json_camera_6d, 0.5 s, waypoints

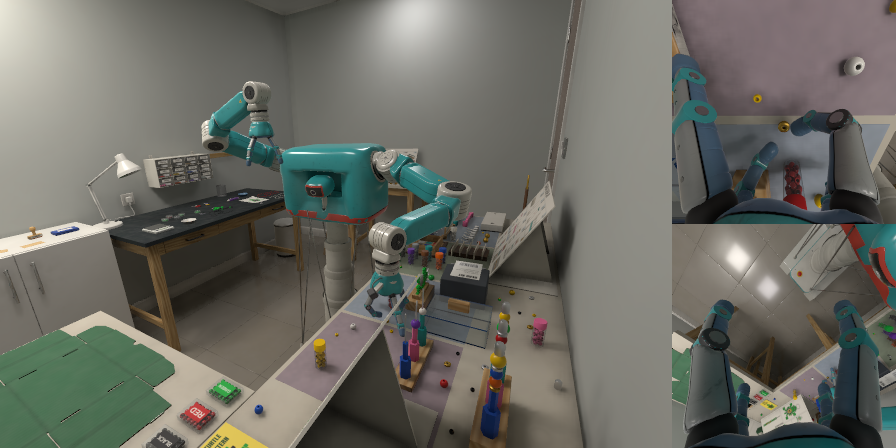R -245 -218 1082, 5 95 30, 85 12 -52, 126, tips 0 -73 123, 72 0 123, 0 72 123, -72 0 123. L 132 238 824, 4 96 29, -97 10 -22, 23, tips 0 18 111, 96 0 109, 0 -18 111, -92 0 112. Base. Camera 496, -5 -95 -29
{"right": {"position": [-0.245, -0.218, 1.082], "rotation": [0.528, -0.274, 0.804, 0.848, 0.118, -0.516], "gripper": 0.126, "thumb": [0.000, -0.073, 0.123], "index": [0.072, 0.000, 0.123], "middle": [0.000, 0.072, 0.123], "ring": [-0.072, 0.000, 0.123]}, "left": {"position": [0.132, 0.238, 0.824], "rotation": [0.243, 0.270, -0.932, -0.969, 0.103, -0.223], "gripper": 0.023, "thumb": [0.000, 0.018, 0.111], "index": [0.096, 0.000, 0.109], "middle": [0.000, -0.018, 0.111], "ring": [-0.092, 0.000, 0.112]}, "base": [0.000, 0.000, 0.000]}

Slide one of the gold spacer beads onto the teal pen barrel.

{"right": {"position": [-0.245, -0.218, 1.082], "rotation": [0.528, -0.274, 0.804, 0.848, 0.118, -0.516], "gripper": 0.126, "thumb": [0.000, -0.073, 0.123], "index": [0.072, 0.000, 0.123], "middle": [0.000, 0.072, 0.123], "ring": [-0.072, 0.000, 0.123]}, "left": {"position": [0.134, 0.260, 0.831], "rotation": [0.243, 0.271, -0.931, -0.969, 0.103, -0.223], "gripper": 0.023, "thumb": [0.000, 0.018, 0.111], "index": [0.096, 0.000, 0.109], "middle": [0.000, -0.018, 0.111], "ring": [-0.096, 0.000, 0.108]}, "base": [0.000, 0.000, 0.000]}
